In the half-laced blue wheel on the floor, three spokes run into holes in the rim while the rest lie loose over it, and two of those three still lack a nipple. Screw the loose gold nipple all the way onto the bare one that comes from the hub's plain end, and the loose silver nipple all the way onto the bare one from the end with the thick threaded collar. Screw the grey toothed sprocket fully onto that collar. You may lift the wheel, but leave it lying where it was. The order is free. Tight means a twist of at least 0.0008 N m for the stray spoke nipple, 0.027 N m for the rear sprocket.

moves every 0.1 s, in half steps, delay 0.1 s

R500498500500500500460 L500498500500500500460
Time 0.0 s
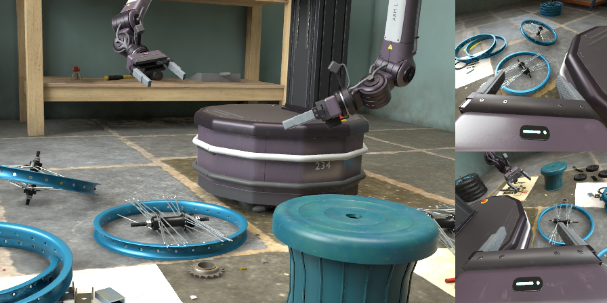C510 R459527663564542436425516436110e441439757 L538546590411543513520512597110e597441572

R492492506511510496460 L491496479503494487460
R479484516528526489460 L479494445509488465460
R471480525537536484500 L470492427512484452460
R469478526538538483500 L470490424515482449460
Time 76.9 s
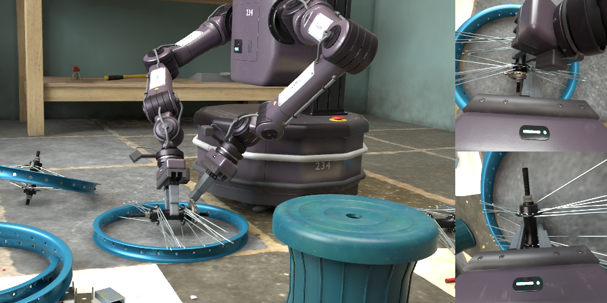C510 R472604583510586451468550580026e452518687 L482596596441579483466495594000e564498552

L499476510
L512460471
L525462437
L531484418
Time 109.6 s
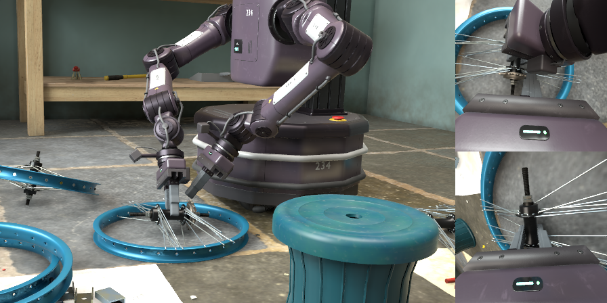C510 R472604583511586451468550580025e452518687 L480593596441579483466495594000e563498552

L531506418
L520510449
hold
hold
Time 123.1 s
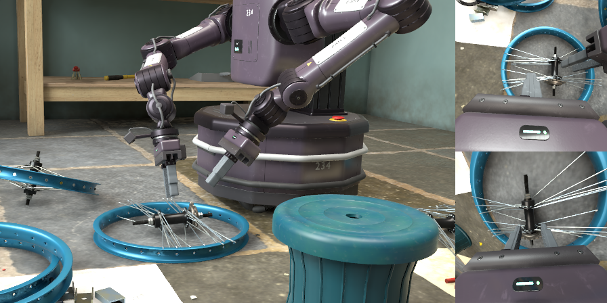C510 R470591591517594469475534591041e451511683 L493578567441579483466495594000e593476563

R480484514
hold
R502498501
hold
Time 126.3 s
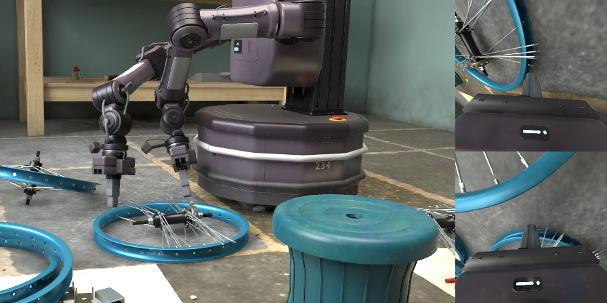C510 R430607611500598478559518579000e446516695 L478604632524588460500541591000e477490611

L501510498
L500504500
hold
hold
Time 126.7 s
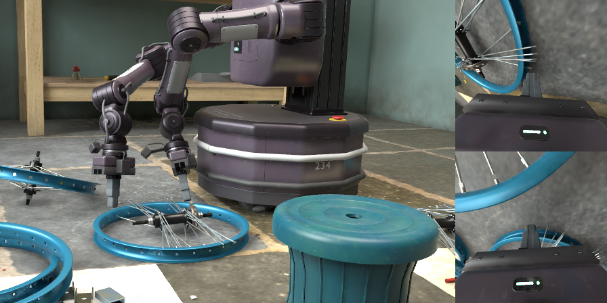C510 R430607611500598478559518579000e446516695 L478607632525588460500541591000e477492612

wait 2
R497504495497502495500 L494504498
R493508489492502491500 L490510497
R495508490 L493512499
R498508496497500497500 L497508500
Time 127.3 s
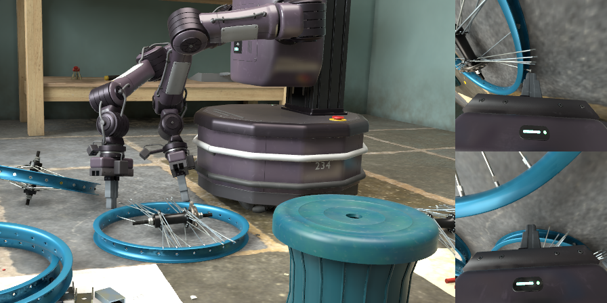C510 R429608610504597475560518578000e447516694 L477608632525588460500541591000e477493612

R500506497 L500506500
R498504499500500500500 L500506500
R500502497
hold
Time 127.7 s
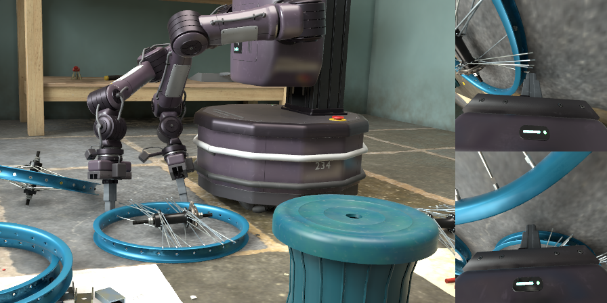C510 R429610609505597474560518578000e448517693 L476610632525588460500541591000e477494613

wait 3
L501500498
hold
hold
R497498497 L497502497
R495498496 L493504496
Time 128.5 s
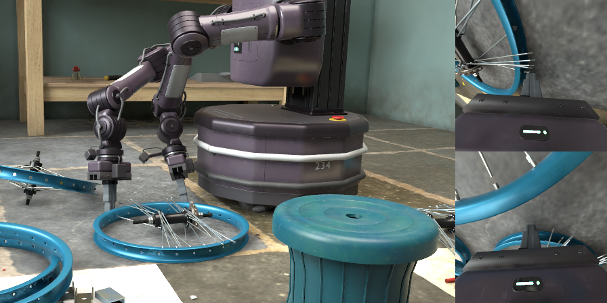C510 R429610609505597474560518578000e448517692 L476610632525588461500541591000e477494613

R495496493 L490504497
R494496492 L489504498
R497498495
hold
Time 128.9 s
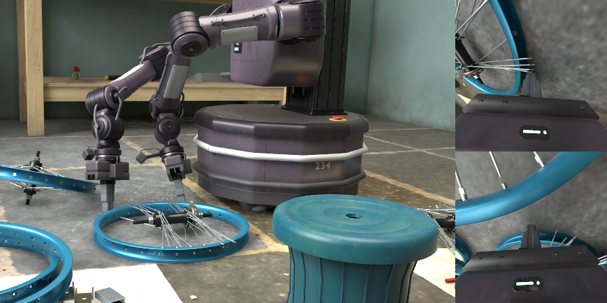C510 R427610608505597474560518578000e449516690 L474610631525588460500541591000e477495614

hold
hold
R498498496 L491502498
R497496492 L484504497
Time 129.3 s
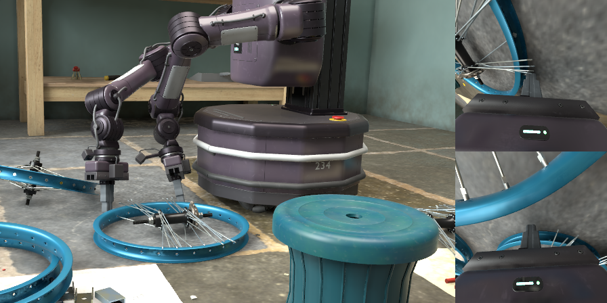C510 R427610607505597474560518578000e449516689 L474611631525588460500541591000e477495614

R498490493 L484498497
R500486500 L494490498
R508488512 L510488501
R515498523 L525490505
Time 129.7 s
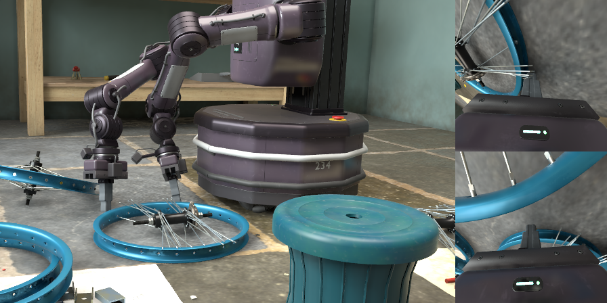C510 R427608606505597474560518578000e450515688 L472610631525588460500541591000e477494614

R518504526 L527492505
R517504523 L526492504
R513502516 L519494503
R508500509 L511496502
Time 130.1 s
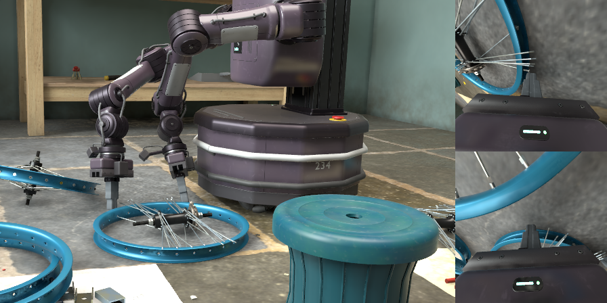C510 R430609611505597474560518578000e446517696 L477608632525588460500541591000e477493612

L506498500
hold
hold
hold
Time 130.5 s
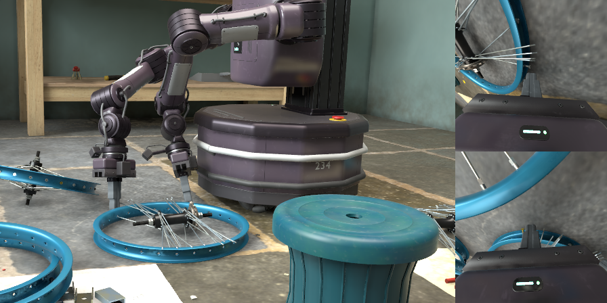C510 R431609612505597474560518578000e446518698 L479608632525588460500541591000e477493612

hold
R495500490 L493502499499498502500
R492500482 L485506495497496500500
R493504486 L490508497
R497506492 L496508499500498500500
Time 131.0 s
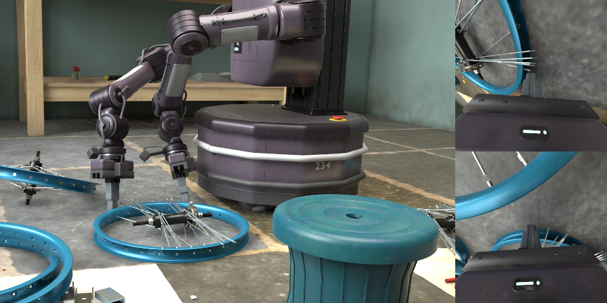C510 R430609610505597474560518578000e447517695 L477609631525588460498542591000e477494612

R492502491 L491508498
R488496487 L481506497
R486494485 L479504497
R487494484 L479504497
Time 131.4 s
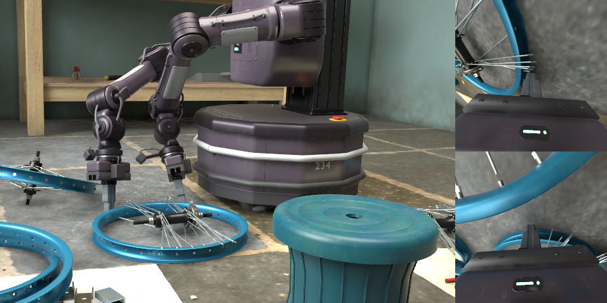C510 R428610607505597474560518578000e449516691 L474610631526588460497542591000e477495613

R492492491 L483500498
R500490500 L493492499
R513496516 L514488502
R523502528 L533490505
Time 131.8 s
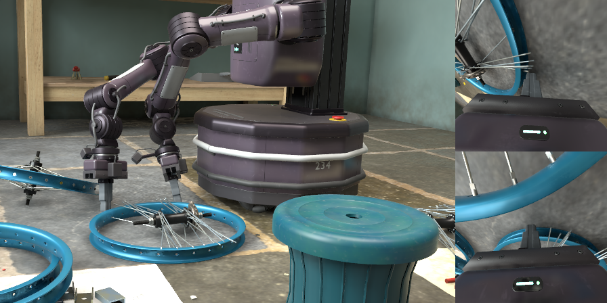C510 R427608606505597474560518578000e450515687 L472610631526588460497542591000e477495614

R517508520501502498500 L527498502
R505508504 L508504499
R494502492 L493506499
R488496487 L483506498
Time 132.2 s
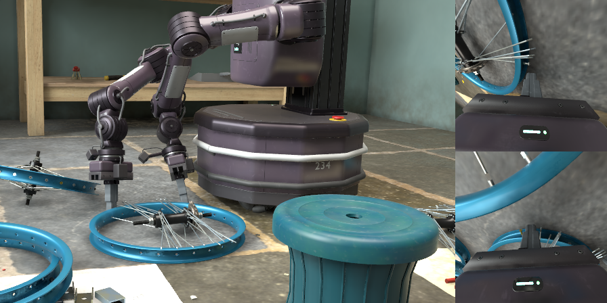C510 R430610609505597475561517577000e448517693 L476610631526588460497542591000e477495612

R487494484 L480504499
R486494485 L480502499
R492490491 L486498498
R500490500 L496492499
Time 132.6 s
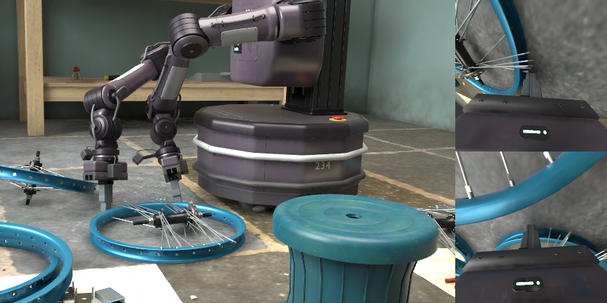C510 R427609606505597475561517577000e451515687 L472611631526588460497542591000e477496614

R513496516 L514488502
R523504528 L533488505e499490492
R517508520 L529498503
R505506504 L508506499
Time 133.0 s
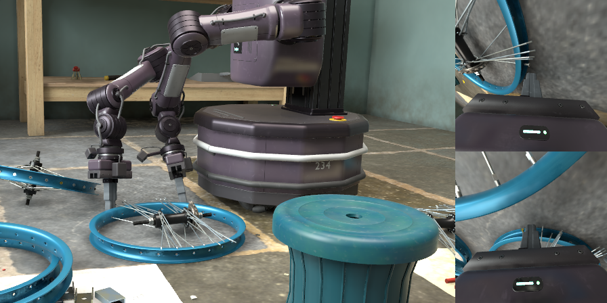C510 R430609609505597475561517577000e448517692 L476609631526588460498542591000e477494613

R494502492 L491506498
R489498485 L483504498
R487494484 L480504499
R488494487 L480504499
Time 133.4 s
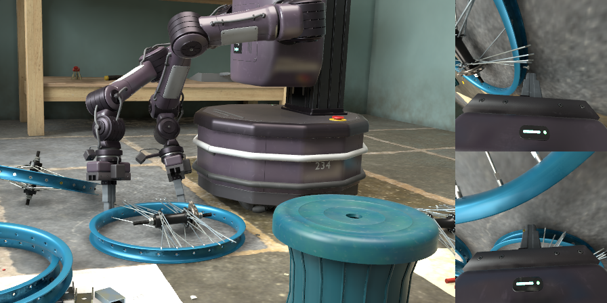C510 R428610607505597475561517577000e449516690 L474610631526588460497542591000e477495614

R492492491 L486498498
R498490499 L496492499
R508492512 L510488501
R517498523 L524488502
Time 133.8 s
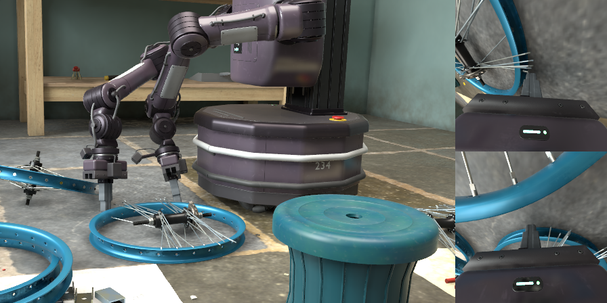C510 R427608606505597475561517577000e451515686 L472610631526588460497542591000e477495615

R522502527 L526490504
R520504523 L519494503
R513502516 L511496502
R508500509 L507498501
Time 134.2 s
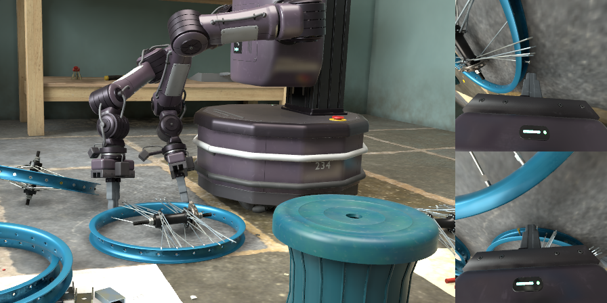C510 R431609611505597475561517577000e447518695 L477608631526588460497542591000e477494612

L504498501
hold
hold
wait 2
R499486502
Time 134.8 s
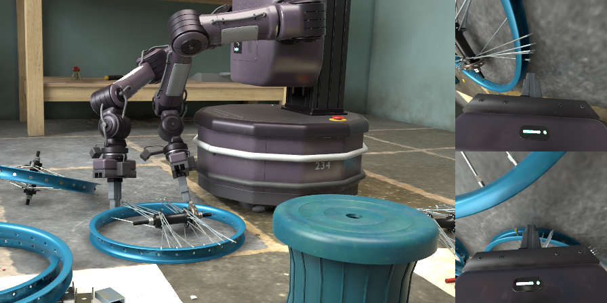C510 R432609612505597475561517577000e446518697 L477608631526588460498542591000e477494612

R497474500
R495472496499498502500
R497476492500496500500
R498484480502490501500
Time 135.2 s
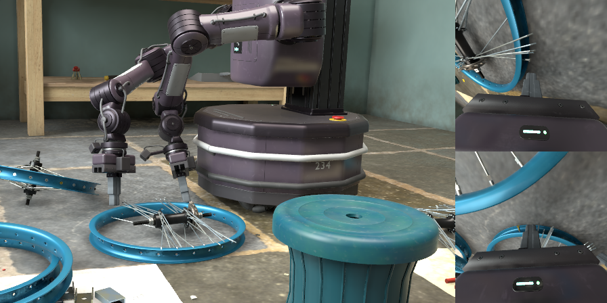C510 R431605612505597475561517578000e445517698 L477608631526588460497542591000e477494612

R500494469500486503500
R502498464500484503500
R500500466500484503500
R501502477500488503500
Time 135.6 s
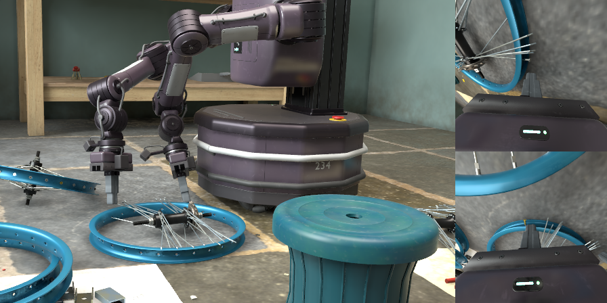C510 R431604606506597476553517583000e448514689 L477608631526588460498542591000e477494612

R501506490
R500508497
R500508500
R502504501
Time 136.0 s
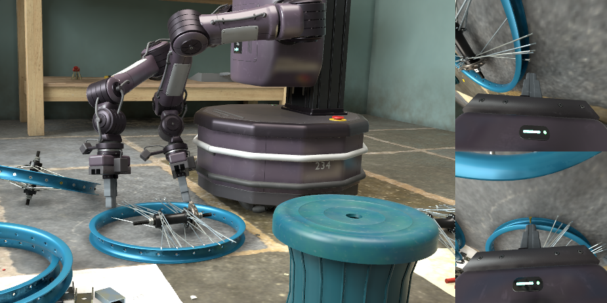C510 R431605602506597476548518586000e452512683 L477608631526588460498542591000e477494612

hold
R506502502
R509502505
R512502508
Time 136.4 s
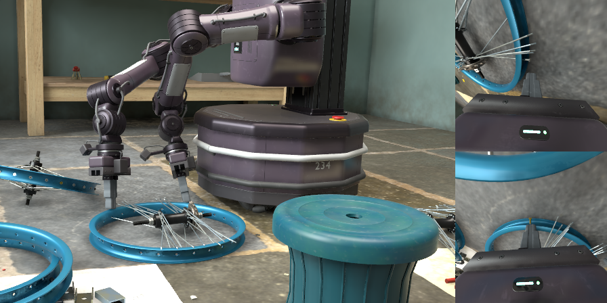C510 R431605602506597476548518586000e452513684 L477608631526588460497542591000e477494612

R511502509
R511502509
R511504509
R511504509
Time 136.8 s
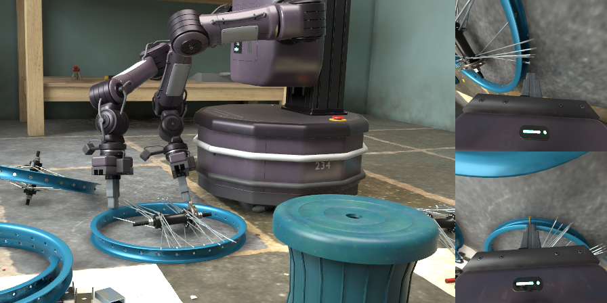C510 R432605603506597476548518586000e450514686 L477608631526588460497542591000e477494612

R511502509
R510502506
hold
hold
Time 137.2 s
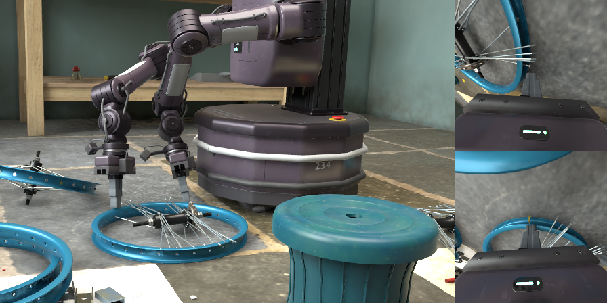C510 R434605604506597476548518586000e449515688 L477608631526588460497542591000e477494612

R503502503
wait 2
L486500498500496500500
L474502496502494501500
L481504497503496500500
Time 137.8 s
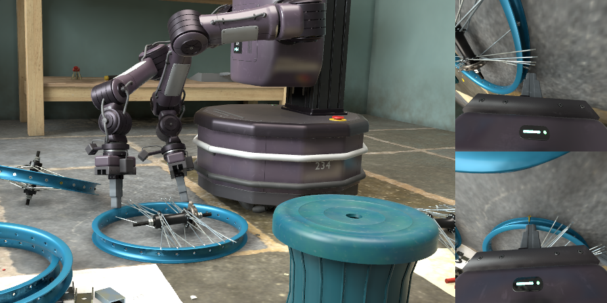C510 R434605604506597476548518586000e449515688 L475608631526588461496542591000e477494612

L493506499
L493506499
L486506498
L481506497
